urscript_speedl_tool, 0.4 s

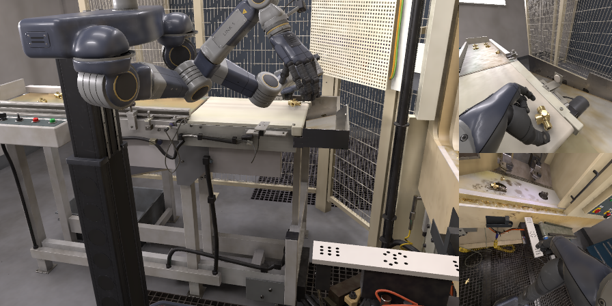R 167 242 1004, 3 98 18, 59 13 -80, 96, tips 15 -12 123, 21 106 124, 4 106 125, -13 107 122, -28 104 102. L 263 456 1701, 23 82 52, 85 9 -52, 51, tips 15 -2 125, 15 -92 126, 6 -44 74, -10 -40 66, -21 -39 60. Camera 1480, -1 39 92, 100 3 0

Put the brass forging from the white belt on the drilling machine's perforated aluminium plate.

speedl(in_tool([0.000, 0.000, 0.000, 0.00, 0.00, 0.00]), a=5) # right
rq_move(0) # right
set_thumb([0.000, 0.000, 0.000]) # right
set_index([0.000, 0.000, 0.000]) # right
set_middle([0.000, 0.000, 0.000]) # right
set_ring([0.000, 0.000, 0.000]) # right
set_little([0.000, 0.000, 0.000]) # right
speedl(in_tool([-0.001, 0.000, 0.060, 0.02, -0.01, -0.02]), a=5) # left
rq_move(142) # left
set_thumb([0.000, -0.012, 0.000]) # left
set_index([0.000, 0.011, 0.000]) # left
set_middle([0.000, 0.001, 0.001]) # left
set_ring([0.000, 0.000, 0.000]) # left
set_little([0.000, 0.000, 0.002]) # left
